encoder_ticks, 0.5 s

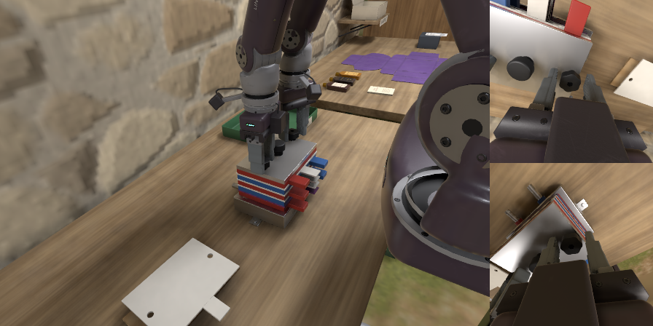R joints -11 21 34 103 0 22 38, 393 -122 968, -1 0 -100, -45 -89 0, 44. L joints -27 25 32 97 0 27 -145, 392 23 969, -1 0 -100, -15 99 0, 44. Torso joints 795. Base. Camera 109 478 1324, 49 -67 -56, -83 -55 -6
1919,2287,2432,3224,2051,2302,2478,44,1746,2332,2412,3149,2051,2350,394,44,795,0,0,2048

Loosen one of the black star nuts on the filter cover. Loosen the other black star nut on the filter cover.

1917,2287,2431,3223,2047,2305,2291,4,1748,2332,2412,3149,2055,2350,586,9,795,0,0,2048
